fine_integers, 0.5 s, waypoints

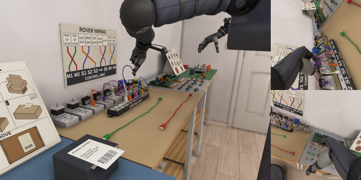R 466 -275 289, -13 32 -94, 92 39 0, 96, tips 15 -12 123, 21 106 124, 4 106 125, -13 107 122, -28 104 102. L 482 306 188, 34 28 -90, -70 71 -4, 2, tips 16 -35 124, 16 -59 125, 7 -45 63, -11 -43 56, -22 -42 51. Base. Camera -299 826 335, 80 -54 -25, -55 -83 2
46575,-27529,28938,-15650,-23681,-2786,9600,1495,-1205,12306,2109,10566,12423,397,10634,12532,-1253,10671,12162,-2814,10437,10222,48156,30614,18831,-10345,24948,1802,161,1589,-3526,12400,1598,-5899,12514,665,-4476,6315,-1052,-4280,5610,-2198,-4167,5067,0,0,0

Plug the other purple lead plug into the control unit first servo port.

46582,-27560,28929,-15657,-23690,-2778,9600,1492,-1200,12307,2112,10562,12425,393,10631,12533,-1256,10666,12164,-2816,10434,10224,46639,37501,14587,-6534,22924,2000,19,1594,-4024,12290,1687,-5320,12302,665,-4476,6416,-1052,-4278,5712,-2162,-4065,5246,2,2,-1
